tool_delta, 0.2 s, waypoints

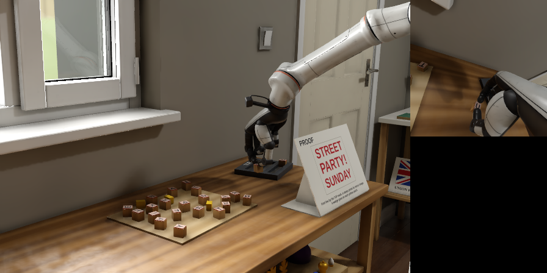R 169 402 1425, 3 99 -11, -35 11 93, 7, tips 24 46 155, 25 85 157, 9 64 90, -15 61 80, -32 60 72. Base. Camera 1218, 0 21 98, 100 -1 0

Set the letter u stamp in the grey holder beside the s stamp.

R472526496499498484493t501513495i502489495m500500500r500500500l501500500 B500500500
